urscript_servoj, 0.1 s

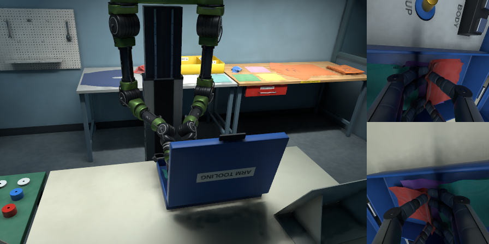R joints -27 -4 88 -39 -36 -128, 526 -51 42, 29 6 -96, -96 4 -29, 0, tips 0 -9 144, 12 8 145, -12 8 145. L joints -30 -3 86 -40 -37 -127, 524 32 41, 29 -5 -95, 96 1 29, 1, tips 0 10 144, 12 -7 146, -12 -8 146. Torso joints 743. Base. Camera 1543 -258 864, -87 21 -44, 22 97 3
servoj([-0.4753, -0.0630, 1.5293, -0.6725, -0.6339, -2.2329]) # right
rq_move(255) # right
set_thumb([0.000, -0.009, 0.144]) # right
set_index([0.012, 0.008, 0.145]) # right
set_middle([-0.012, 0.008, 0.145]) # right
servoj([-0.5204, -0.0457, 1.5090, -0.7026, -0.6439, -2.2098]) # left
rq_move(254) # left
set_thumb([0.000, 0.010, 0.144]) # left
set_index([0.012, -0.007, 0.146]) # left
set_middle([-0.012, -0.008, 0.146]) # left
set_torso([0.743])
set_base([0.000, 0.000, 0.0000])

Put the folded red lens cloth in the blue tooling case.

servoj([-0.4803, -0.0729, 1.5403, -0.6767, -0.6378, -2.2265]) # right
rq_move(209) # right
set_thumb([0.000, -0.021, 0.146]) # right
set_index([0.012, 0.020, 0.147]) # right
set_middle([-0.012, 0.019, 0.147]) # right
servoj([-0.5260, -0.0525, 1.5171, -0.7052, -0.6481, -2.2052]) # left
rq_move(208) # left
set_thumb([0.000, 0.020, 0.146]) # left
set_index([0.012, -0.020, 0.147]) # left
set_middle([-0.012, -0.020, 0.147]) # left
